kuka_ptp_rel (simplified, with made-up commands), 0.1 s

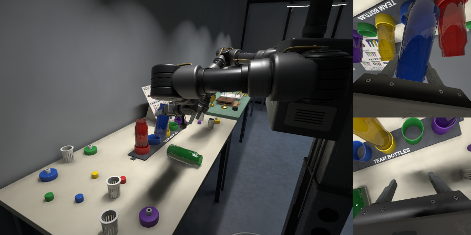R joints 93 39 -117 122 -67 -33 0, 493 -280 124, 37 -7 -93, -18 -98 0, 84. L joints 83 4 -111 96 -24 -61 110, 616 -87 194, 81 -36 -47, 52 82 26, 65. Torso joints 801. Base. Camera 219 799 537, 32 -88 -34, -93 -35 4

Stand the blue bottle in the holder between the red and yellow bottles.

R: PTP_REL {A1 -0.02, A2 -0.09, A3 0.00, A4 -0.02, A5 -0.05, A6 -0.02, A7 0.09}
L: PTP_REL {A1 -1.43, A2 -1.16, A3 -0.50, A4 -5.69, A5 4.11, A6 3.65, A7 0.31}
L: GRIP(48.3)
